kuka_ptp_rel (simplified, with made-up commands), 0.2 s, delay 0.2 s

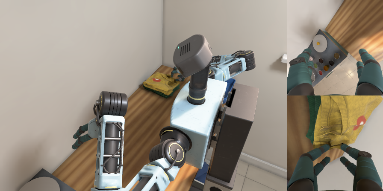R joints 81 128 -107 120 57 -27 9, 335 -593 94, 63 -28 -73, 78 15 61, 26, tips 18 -21 131, 19 21 131, -19 21 131, -19 -21 131. L joints 128 86 -67 134 116 -116 87, 297 311 402, 42 3 -91, -75 -56 -37, 112, tips 19 66 131, 19 -66 131, -19 -66 131, -19 67 131. Torso joints 656. Base. Camera -82 653 987, 37 -68 -63, -89 -45 -4

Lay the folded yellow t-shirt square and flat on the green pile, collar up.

R: PTP_REL {A1 0.82, A2 -1.35, A3 -0.91, A4 -0.88, A5 -1.25, A6 -0.16, A7 1.28}
R: GRIP(26.2)
